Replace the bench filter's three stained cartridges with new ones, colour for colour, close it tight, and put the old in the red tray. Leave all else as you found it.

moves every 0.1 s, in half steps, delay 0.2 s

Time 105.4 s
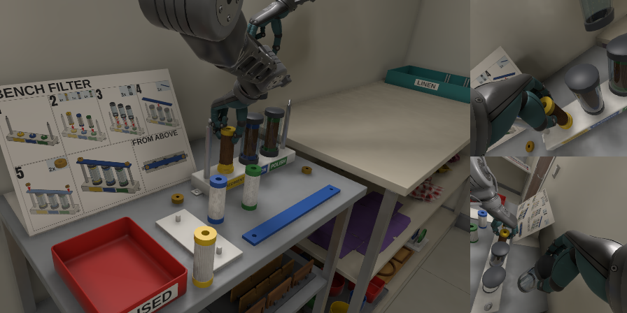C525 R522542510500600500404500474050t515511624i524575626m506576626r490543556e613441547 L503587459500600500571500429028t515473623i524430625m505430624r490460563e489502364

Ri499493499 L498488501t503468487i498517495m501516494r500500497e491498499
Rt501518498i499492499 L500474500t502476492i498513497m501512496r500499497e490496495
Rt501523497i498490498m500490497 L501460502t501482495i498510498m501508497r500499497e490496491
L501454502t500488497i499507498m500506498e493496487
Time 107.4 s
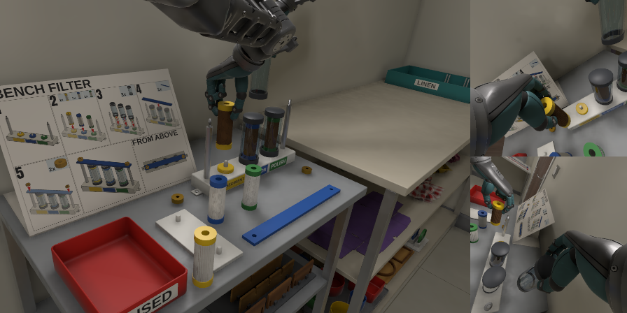C525 R522542510500600500404500474050t515511624i524575625m507576625r490543556e613441547 L500563439500600500574500433029t515475624i524430625m506430625r490457556e481493344

L456478399500492500500i499508498m500507497e450416437
L448488402500492500500t501485496e446410445
L444496401500494500500t501484496m500507498e446406456
L441500404500494500500t501483496i498509498e446406468
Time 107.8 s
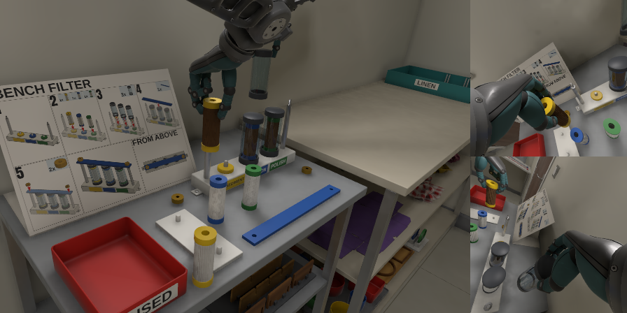C525 R522542510500600500404500474050t515511624i524575625m507576625r490543556e613441547 L493556418501600500578500437029t516475624i524431625m506430625r490457556e471477330

L440500403498494501500t502481495m500508498e448406478
L439504405498492501500e451412488
L437512408498492501500t502482495
L433524413500492500500
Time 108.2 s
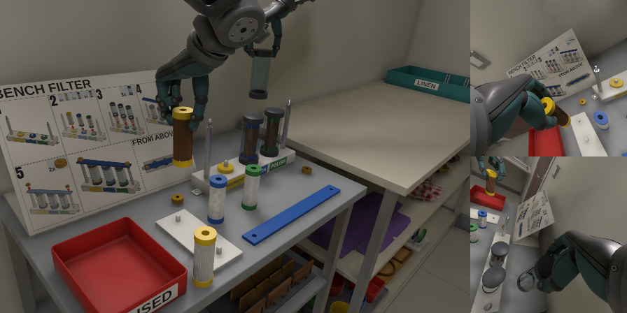C525 R522542510500600500404500474050t515511624i524575625m507576625r490543556e613441547 L481556399500600500580500440029t515475624i524430626m506430625r490457556e460458323

L429538421500492500500
L427550431t502483496
L425560439498494501500
L425568444498492501500
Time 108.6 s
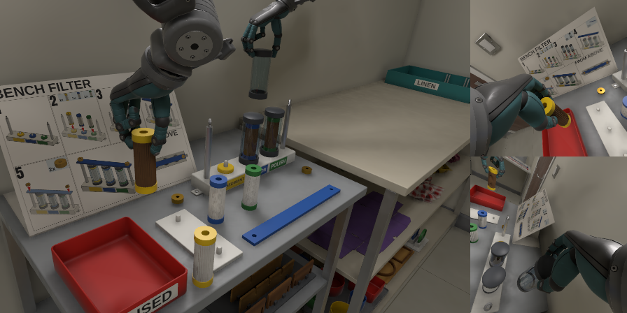C525 R522542510500600500404500474050t515511624i524575625m507576625r490543556e613441547 L467562382500600500584500445029t515475624i524430626m506430625r490457556e453445322

L426572448500492500500
L435564455500494500500t501484496i499509498
L450548467
L469530479500496500500
